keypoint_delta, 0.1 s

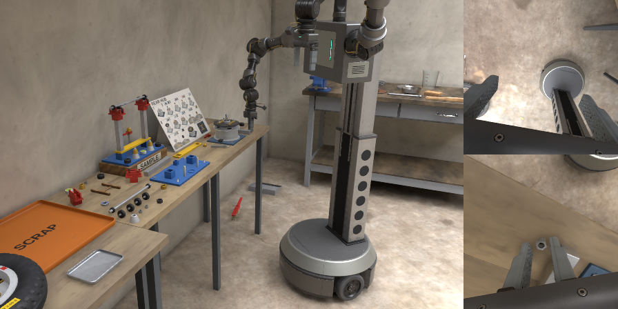R 116 761 2487, 1 100 -1, 26 -1 -97, 25. L 280 244 1637, 0 100 0, -35 0 94, 110. Base. Camera 785, 0 35 94, 100 0 0

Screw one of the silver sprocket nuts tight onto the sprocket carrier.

R500508500 L500500500 B500500500
